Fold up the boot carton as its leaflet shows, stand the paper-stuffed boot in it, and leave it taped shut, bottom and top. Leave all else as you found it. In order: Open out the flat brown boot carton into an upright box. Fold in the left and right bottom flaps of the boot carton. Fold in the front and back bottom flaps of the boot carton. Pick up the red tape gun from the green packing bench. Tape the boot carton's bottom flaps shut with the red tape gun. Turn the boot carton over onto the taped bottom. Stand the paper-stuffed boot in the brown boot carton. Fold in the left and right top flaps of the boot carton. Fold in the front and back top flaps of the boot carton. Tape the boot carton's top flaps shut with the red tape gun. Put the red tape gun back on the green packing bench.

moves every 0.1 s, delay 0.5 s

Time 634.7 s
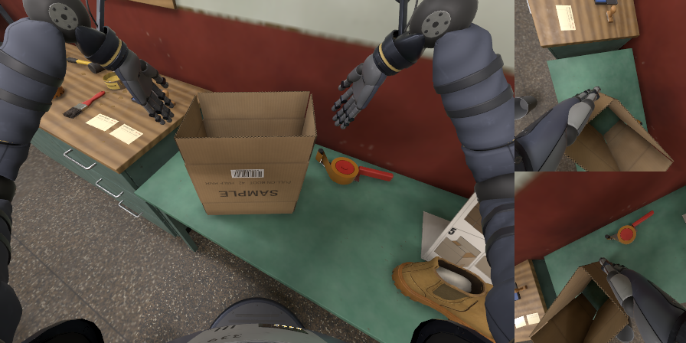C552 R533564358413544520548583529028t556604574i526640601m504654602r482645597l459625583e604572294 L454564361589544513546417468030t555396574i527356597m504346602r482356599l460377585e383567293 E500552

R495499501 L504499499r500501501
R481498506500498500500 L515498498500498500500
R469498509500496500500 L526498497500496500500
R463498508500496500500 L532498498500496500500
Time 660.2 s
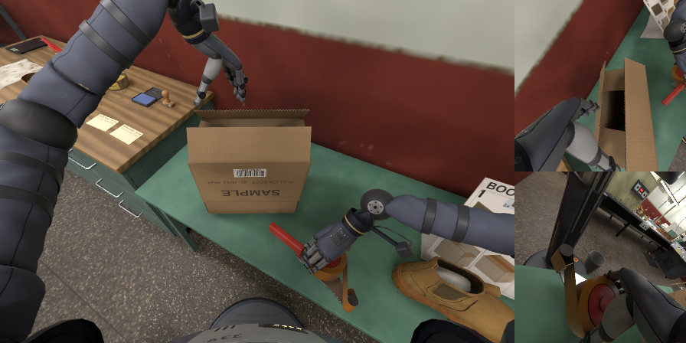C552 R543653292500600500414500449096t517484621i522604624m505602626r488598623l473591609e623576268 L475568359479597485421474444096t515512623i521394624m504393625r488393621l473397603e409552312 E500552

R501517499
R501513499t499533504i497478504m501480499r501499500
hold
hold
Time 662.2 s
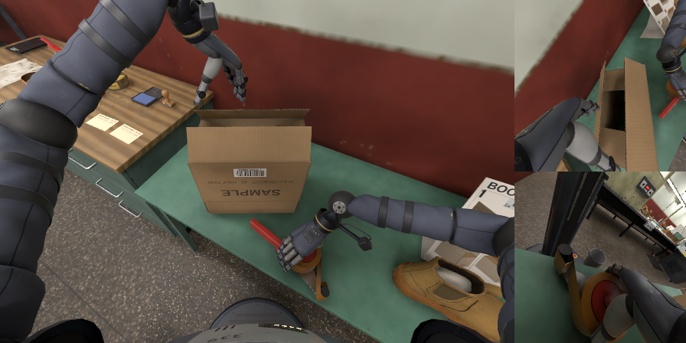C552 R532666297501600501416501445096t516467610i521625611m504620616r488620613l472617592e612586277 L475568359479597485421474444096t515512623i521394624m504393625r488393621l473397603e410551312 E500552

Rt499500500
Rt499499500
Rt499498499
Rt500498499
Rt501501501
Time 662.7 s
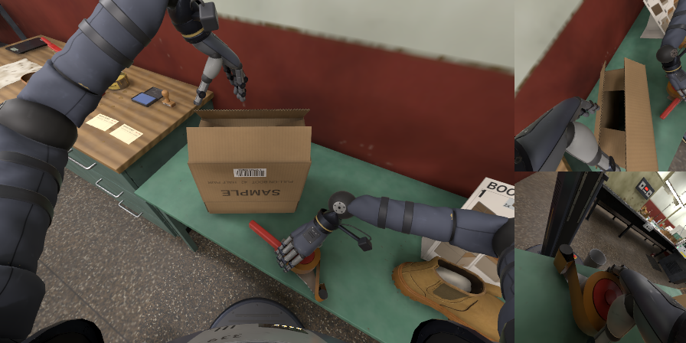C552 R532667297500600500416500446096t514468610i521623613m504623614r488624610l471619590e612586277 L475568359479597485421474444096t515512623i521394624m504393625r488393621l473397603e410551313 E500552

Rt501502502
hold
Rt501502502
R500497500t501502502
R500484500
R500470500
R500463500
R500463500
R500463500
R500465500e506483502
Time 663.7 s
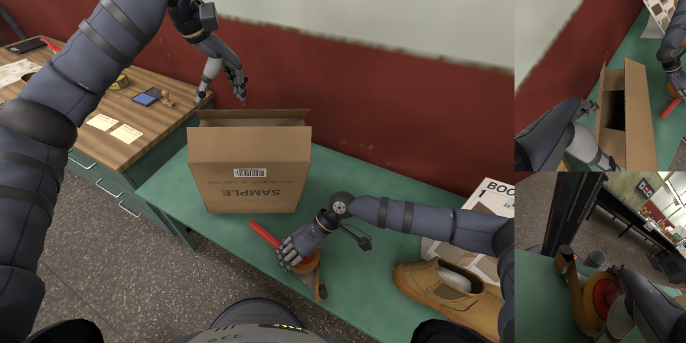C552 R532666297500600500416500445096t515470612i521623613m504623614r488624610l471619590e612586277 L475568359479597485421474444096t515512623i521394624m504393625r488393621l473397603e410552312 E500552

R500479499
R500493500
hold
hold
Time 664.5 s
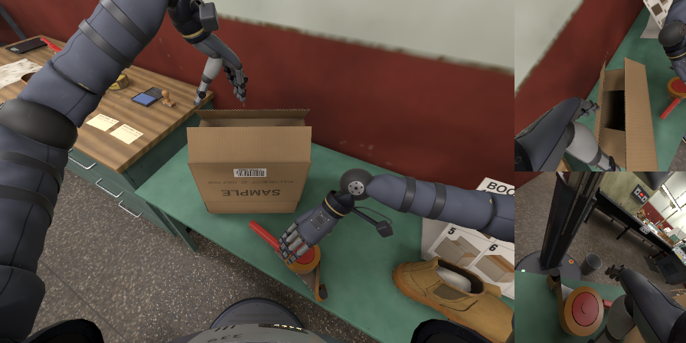C552 R533642297500600500416500446096t515471613i521623613m504623614r488624610l471619590e618575277 L475568359479597485421474444096t515512623i521394624m504393625r488393621l473397603e410552312 E500552

R515487502501512503500 L518496447498495496500t500488500i500513500m500513500r500513500l500511502
R516486504501513504500 L518502452498495496500t500487500i500512500m500512500r500513500l500506501
R522481505501518505500 L519513451499495495500t500489500i500505500m500511500r500511500l500505500
R528475504502524506500 L521523450499495494500t500496500i500503500m500505500r500505500l500504500
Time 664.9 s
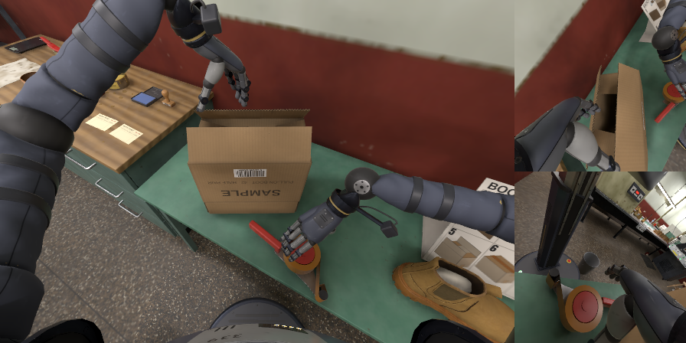C552 R535640297499600500413499451096t515471613i521623613m504623614r488624610l471619590e620573273 L479567349482597484422476442091t515507624i521402625m504399625r488399621l473403606e407553311 E500552

R532471504502527507500 L521534456500495495500t500497500m500503500r500502500e500519498
R534470505502528508500 L519542465501495495500i500502500m499500500r500501500e502525496
R534470506502528507500 L516549476501496495500t500491499i500505500m500502500e501533493
R534470506502528507500 L514553484501497496500t500498500i500501500m500501500
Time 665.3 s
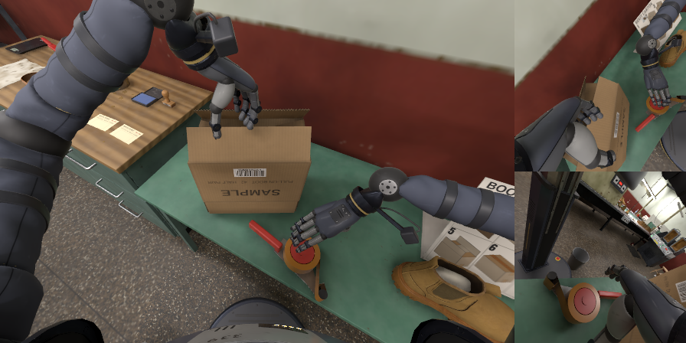C552 R541635299494600503406495467096t515471613i521623613m504623614r488624610l471619590e627568264 L486565327489598482425480437058t515491624i521420625m504416625r488416621l473416609e406555311 E500552

R533470506502528507500 L511556491502497496500i500499500
R533470506502528508500 L511557494502497496500
R532471505502528507500e491479454 L509558498502497497500
R532472505502527507500e489483457 L508559502503497497500t500501500
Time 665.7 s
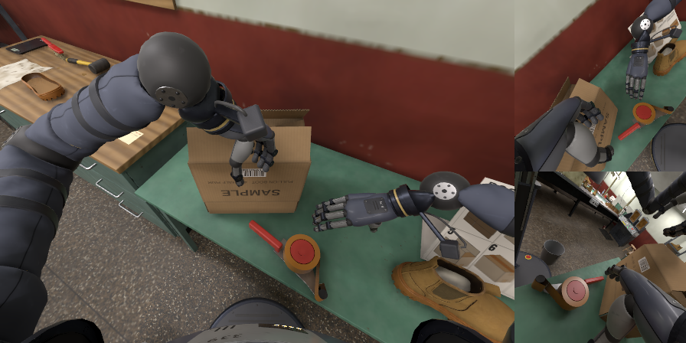C552 R554623301486599509401485505096t515471613i521623613m504623614r488624610l471619590e634554243 L495579309498598482429486431048t515485624i521422625m504422625r488422621l473420609e406564310 E500552

R531472505502526507500 L507560505503497497500
R530473505502526507500 L506561507503497498500
R529473505502526507500 L506562509503498498500e497526479
R527475505502524506500 L505558510503498498500e499522482
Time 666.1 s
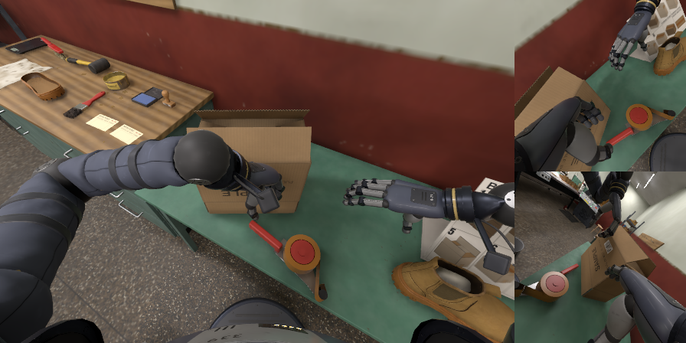C552 R568610304481596519414475544096t515471613i521623613m504623614r488624610l471619590e633540222 L501603303504599484431491428045t515483624i521423625m504423625r488422621l473420609e406580304 E500552

R517485503501515503500 L502536508
L500513504
R501499501
R500500500 L500500501501500500500
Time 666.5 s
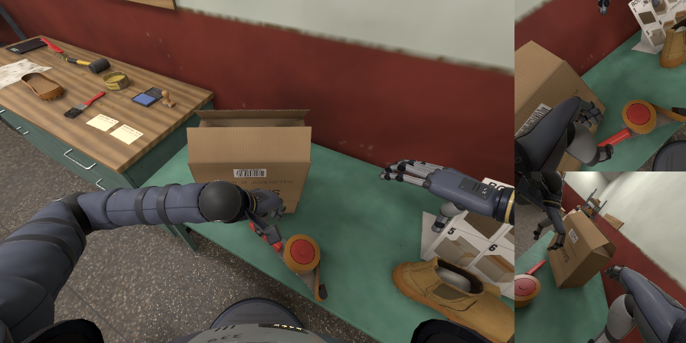C552 R582598306481594530441465572096t515471613i521623613m504623614r488624610l471619590e627532206 L505628305509599488434496425046t515484624i521423625m504423625r488422621l473420609e404594295 E500552

hold
hold
hold
hold
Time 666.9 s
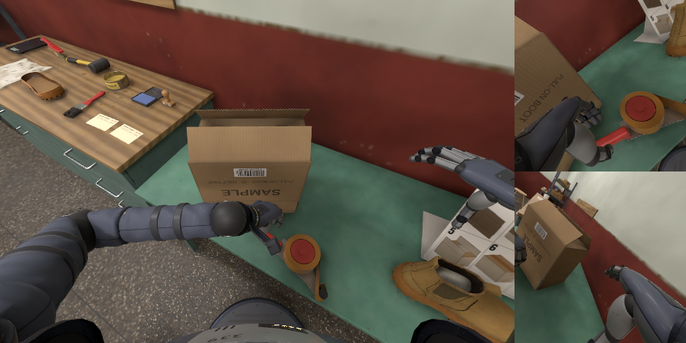C552 R589590308484592536461461583096t515471613i521623613m504623614r488624610l471619590e623526200 L506644308511599490435499424046t515484624i521423625m504423625r488422621l473420609e404600290 E500552

L500500502
L500500502
hold
hold
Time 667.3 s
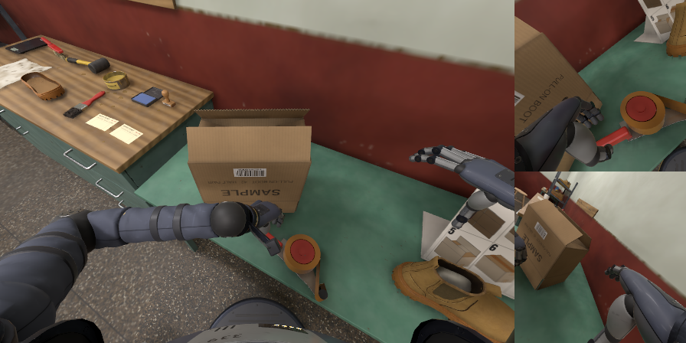C552 R589590308484592536461461583096t515471613i521623613m504623614r488624610l471619590e623526200 L506644308511599491435500424046t515484624i521423625m504423625r488422621l473420609e404600290 E500552

Rt505503502i500501499
Rt532522507i502507496m500505500r500501500
Rt557553500i503512492m500514498r498507497l498501499
Rt559582481i504511492m500521494r497512495l494502498
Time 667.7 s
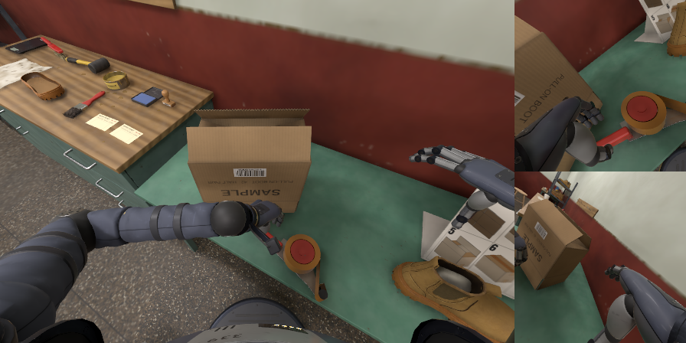C552 R589590308484592535461461583096t515471613i521623613m504623614r488624610l471619590e623526200 L506644308511599491435500424046t515484624i521423625m504423625r488422621l473420609e404600290 E500552

Rt528596462i504511490m500523488r496517490l491502497
Rt487583461i503510491r497511492l492501498
Rt475549476r498506494l495502497
Rt479520492r499503497
Rt488507499
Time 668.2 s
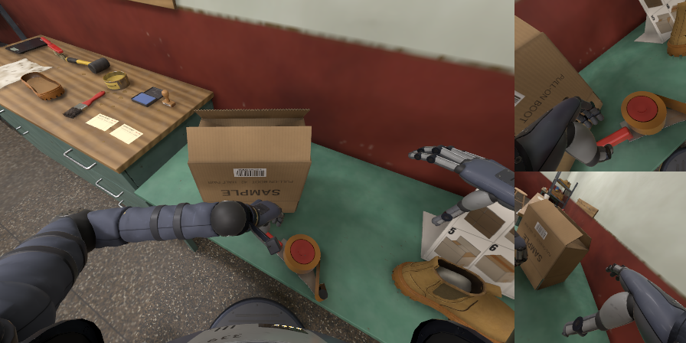C552 R589590308484592535461461583096t561504618i523632607m504634613r487629609l470620589e623526200 L506644308511599491435500424046t515484624i521423625m504423625r488422621l473420609e404600290 E500552

Rt492503500i500500499 L500509500
L501524501
Rt498501499i500500499 L502535501
L502538501500501500500
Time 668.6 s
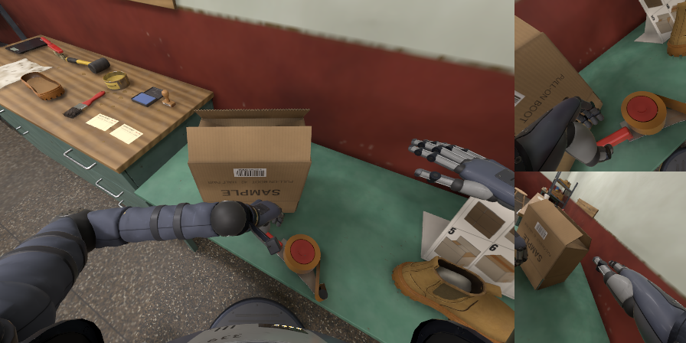C552 R589590308484592535461461583035t565599576i527644597m504653602r483643599l461622586e623526200 L506644308511599491435500424046t515484624i521423625m504423625r488422621l473420609e404600290 E500552

L502536501
Ri500500501 L501532501e504507494
L501526501
L500520501
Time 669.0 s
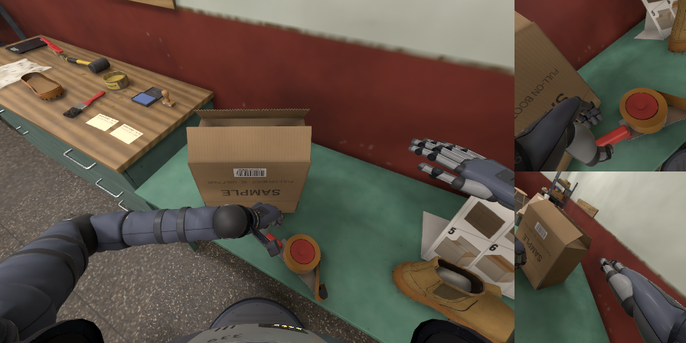C552 R589590308484592535461461583030t555603575i527643596m504653602r483645598l460623585e623526200 L507650309510599491435500424046t515484624i521423625m504423625r488422621l473420609e404602288 E500552

L500514499
hold
L500503499
Lm500499501
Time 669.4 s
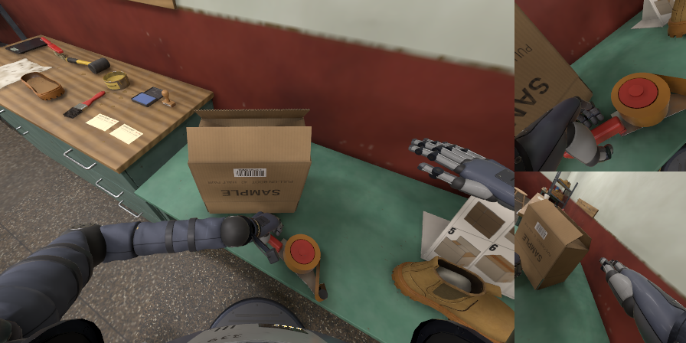C552 R589590308484592535461461583030t555604574i527644596m504653602r483645598l460623585e623526200 L507665309510599491434500425046t515484624i521423625m504423625r488422621l473420609e406606285 E500552

hold
L499502499t500495500i500505500m500503501r500505500l500504500
hold
L499502499i500505500m500504501r500505500l500504500
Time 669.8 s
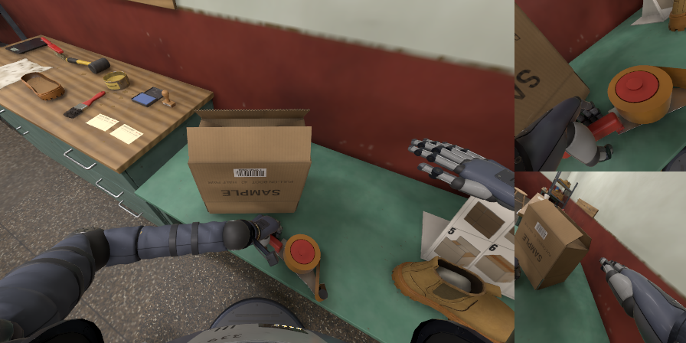C552 R589590308484592536461461583030t555604574i527643597m504653602r483645598l460623585e623526200 L508669309511599491434501424046t515484624i521423625m504423624r488422621l473420609e407608283 E500552

Lt500496500i500505500r500505500l500504500
Lt500496500i500505500m500504500r500505500l500504500
Li500505500m500505500r500505500l500504500
Lt500496500i500505500r500505500l500504500
Lt500496500i500505500m500504500r500505500l500505500
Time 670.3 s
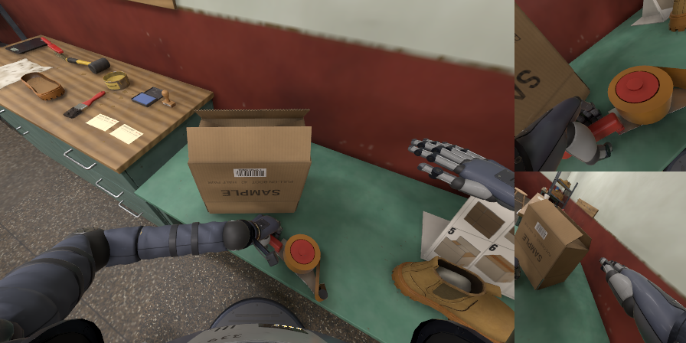C552 R589590308484592535461461583030t555604574i527643597m504653602r483645598l460623585e623526200 L508669309511599492434501424039t515480624i521427625m504425625r488427621l473423609e407608283 E500552

Lt500496500i500505500m500504501r500505500l500505500
Lt500496500i500505500r500505500l500505500
Lt500501500i500505500m500504501r500505500l500506500
Li500501500m500505500r500505500l500506500
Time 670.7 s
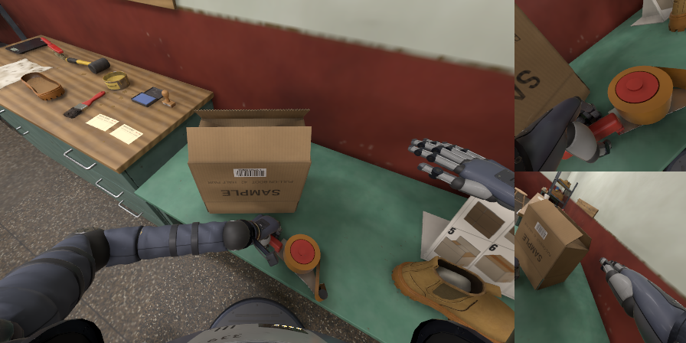C552 R589590308484592535461461583030t555604574i527643597m504653602r483645598l460623585e623526200 L508669309511599492434501425030t515476624i521433625m504428625r488433621l472428609e407608283 E500552

Lm500505500r500500499l500506500
Lm500505500r500498500l500506500
Lm500505500r500498500l500506500
Ll501501500
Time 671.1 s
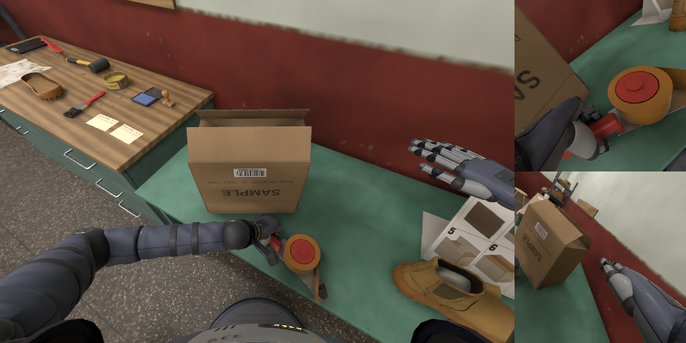C552 R589590308484592536461461583030t555604574i527643597m504653602r483645598l460623585e623526200 L508669310511599492434501425023t515473625i521438626m504431625r488439622l472434609e407608283 E500552

Lm500504501
Lm500504501
Lm500504501
L498502499m500505500
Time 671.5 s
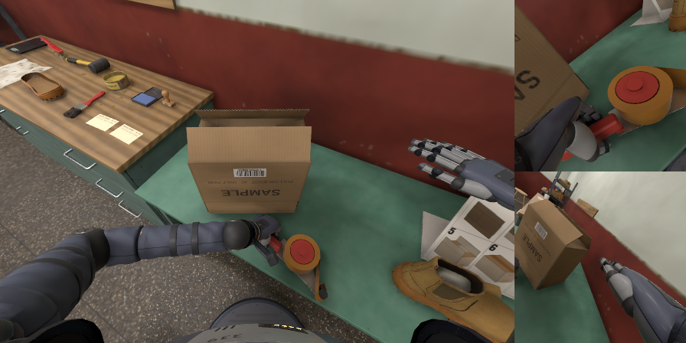C552 R589590308484592535461461583030t555604574i527643597m504653602r483645598l460623585e623526200 L508669309511599492434501425022t515475625i521439626m504436625r488439621l472441610e407608283 E500552

Lm500505500
Lt500491498i500503499m500501499r500501500l500501499
Lt501478494i500510497m500504498r500502499l500502499
Lt503468489i499515494m500507496r500504499
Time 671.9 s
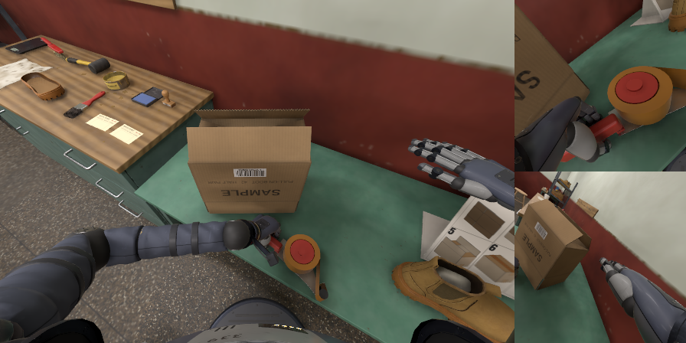C552 R589590308484592536461461583030t555604574i527643597m504653602r483645598l460623585e623526200 L508669309511599492434501425020t515475625i521439626m504441625r488439622l473442610e407608283 E500552

Lt504467487i499516494m500509496
Li499517493m501509496
Lt503471489i500518493r500503499l501503499
Lt502472489
hold
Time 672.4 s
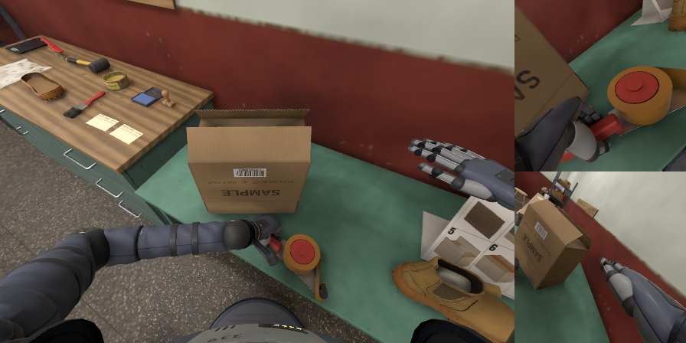C552 R589590308484592535461461583030t555604574i527643597m504653602r483645598l460623585e623526200 L508669309511599491434501425017t515473624i521441625m504442625r488440621l473442609e407608283 E500552

hold
hold
hold
hold
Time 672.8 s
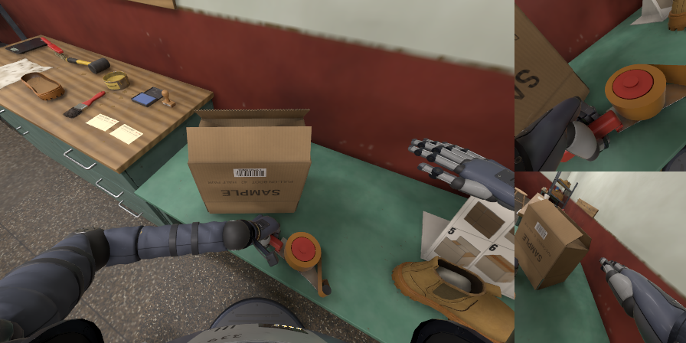C552 R589590308484592535461461583030t555604574i527643597m504653602r483645598l460623585e623526200 L507669309510599491434500425011t516469623i521441625m504444624r487442621l473442609e407608283 E500552

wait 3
Lt500485496i499509497m500503499l500501500
Lt500501500i500501500m500501500r500499500l500500501
L500500500t500501500i500499500m500498500r500498500l500498500
Lt500502500i500497500m500497500r500497500
Lt500502499i500496499m500495500r500496500l500496499
Lt499507500i500491500m500491501r500490501l500489500
Lt499509500i500490500m500488501r500490501
Lt499505501m500485502r500491501l499490500
Li499497500m499485501r500494500l499494500
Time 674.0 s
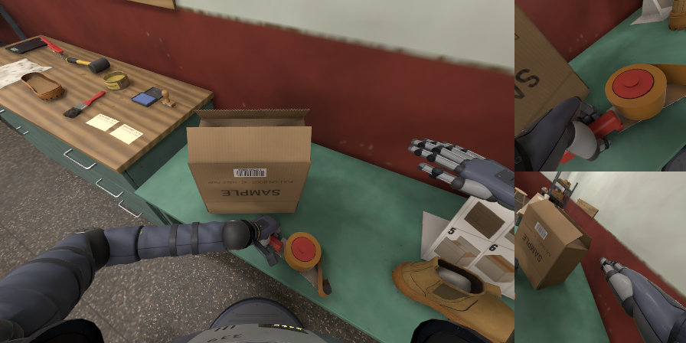C552 R589590308484592535461461583030t555604574i527643597m504653602r483645598l460623585e623526200 L507670309510599491434500424014t517471624i522440625m505445624r487442620l473442609e407608283 E500552

Lt499499500m499488501r500496500
Lm499492501r500499500
hold
L500502500m500498502
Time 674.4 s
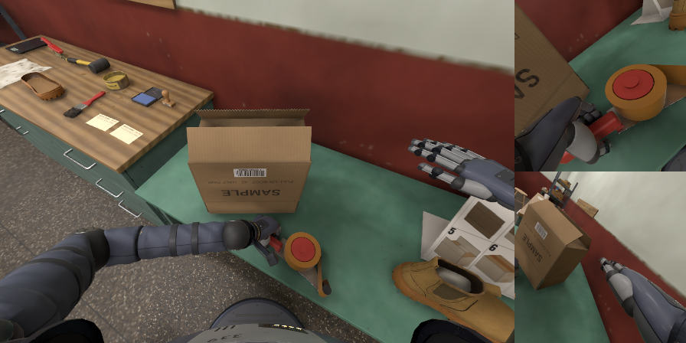C552 R589590308484592535461461583030t555604574i527643597m504653602r483645598l460623585e623526200 L507669309510599491435500424028t516477624i522432625m505437624r487433621l474432609e407608283 E500552

L500504500m500499502
L500506500m500500502
Lm500500502
hold
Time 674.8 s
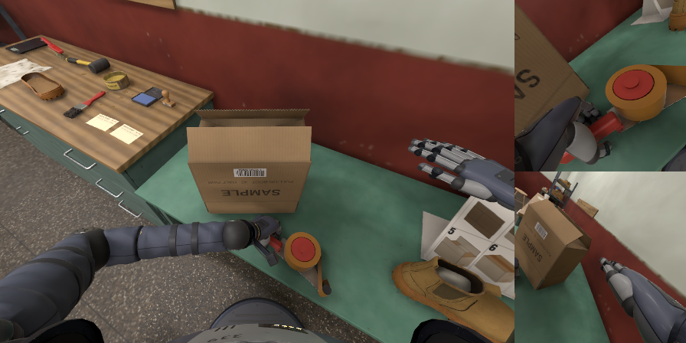C552 R589590308484592536461461583030t555604574i527643597m504653602r483645598l460623585e623526200 L507669309511599491435500424037t515478624i521428625m504424624r487428621l473426609e407608283 E500552

Lm500500502
Lm500500502
L498505498t500496500i500504500m500503501r500505500l500505500
L498503498m500504501
L498502498i500504500r500505500l500505500
L499503498t500503500i500504500m500505500r500505500l500505500
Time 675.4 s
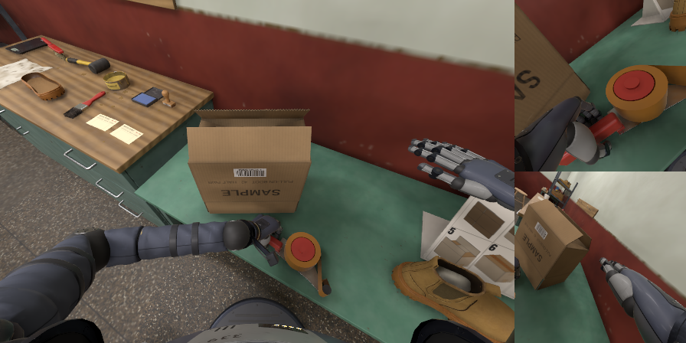C552 R589591308484592536461461583030t555604574i527643597m504653602r483645598l460623585e623526200 L508669310511599492434502424035t515478624i521428625m504427625r487428621l473426609e407608283 E500552

Li500504500m500505500r500505500l500505500
Li500504500m500505500r500505500l500505500
Li500504500m500505500r500505500l500505500
Li500504500m500505500r500505500l500504500
Li500505500r500505500l500505500
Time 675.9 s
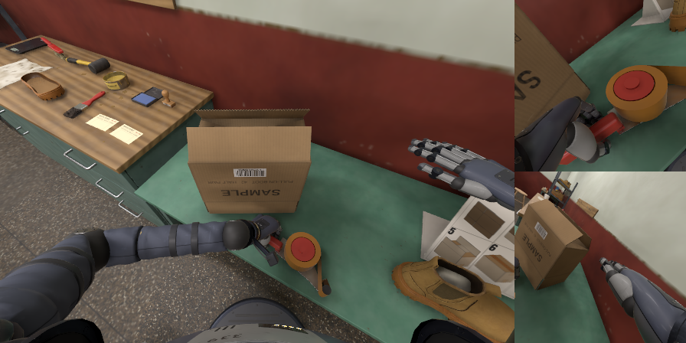C552 R589590308484592536461461583030t555604574i527643597m504653602r483645598l460623585e623526200 L508669310511599492434501424030t515475624i521432625m504428625r487433621l473431609e407608283 E500552

Li500505500m500504500r500505500l500505500
Li500500499m500504501r500505500l500505500
Li500499500m500504501r500505500l500505500
Li500498500m500504500r500504500l500504500
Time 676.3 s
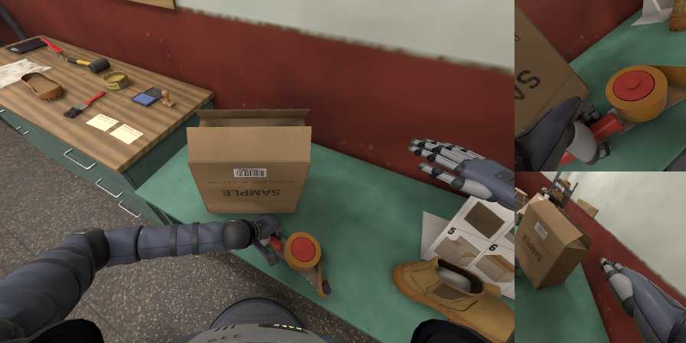C552 R589590308484592535461461583030t555604574i527643597m504653602r483645598l460623585e623526200 L508669310511599492434501424028t515479624i521437625m504433625r487439622l473437609e407608283 E500552

Lm500505500r500500499
Lm500505500
hold
Lm500504500
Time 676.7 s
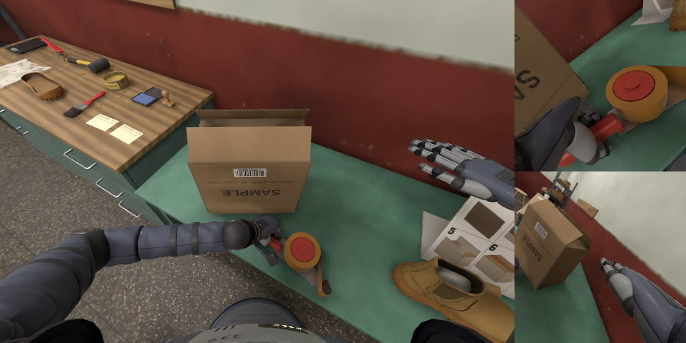C552 R589590308484592535461461583030t555604574i527643597m504653602r483645598l460623585e623526200 L508669309511599491434501424024t515479624i521441625m504438625r487445622l473443609e407608283 E500552

L499502499m500504500
Lm500501500
Lt501485498i500506498m500501499l500498500
Lt502473494i499512496m500504498r501502499
